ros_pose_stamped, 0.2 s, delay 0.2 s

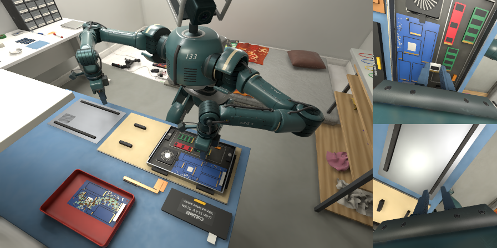R 401 -237 91, 1 0 -100, -51 -86 -1, 30. L 337 294 59, -1 1 -100, -97 -26 1, 25. Base. Camera 688 481 637, -54 -42 -73, -62 78 0
right_pose: {position: {x: 0.4010, y: -0.2374, z: 0.0914}, orientation: {x: -0.964, y: 0.265, z: -0.005, w: 0.002}}
right_gripper: {position: 0.0300}
left_pose: {position: {x: 0.3367, y: 0.2944, z: 0.0592}, orientation: {x: -0.794, y: 0.608, z: 0.006, w: 0.000}}
left_gripper: {position: 0.0247}
base: {forward: 0.0000, left: 0.0000, turn_left: 0.000}

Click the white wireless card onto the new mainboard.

right_pose: {position: {x: 0.4010, y: -0.2375, z: 0.0913}, orientation: {x: -0.964, y: 0.265, z: -0.004, w: 0.003}}
left_pose: {position: {x: 0.4016, y: 0.2484, z: 0.0548}, orientation: {x: -0.794, y: 0.608, z: 0.005, w: 0.002}}
left_gripper: {position: 0.0001}
base: {forward: -0.0001, left: 0.0000, turn_left: 0.000}
